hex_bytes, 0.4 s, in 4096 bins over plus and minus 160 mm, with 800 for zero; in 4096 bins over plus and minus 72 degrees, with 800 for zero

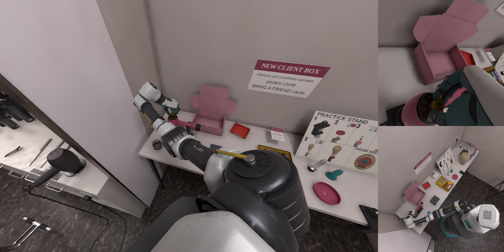R -108 533 606, 0 100 0, 92 0 40, 15, tips 15 31 125, 24 61 125, 6 62 125, -10 40 66, -22 39 60. Base. Head -45 47. Camera 738, 0 73 68, 100 0 0

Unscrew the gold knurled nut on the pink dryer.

7FB7FC7FB8047F84B7FEB7FE8117F77FF7ED7FF8007E87FC8017FF7D280C80D7DF800800800800800
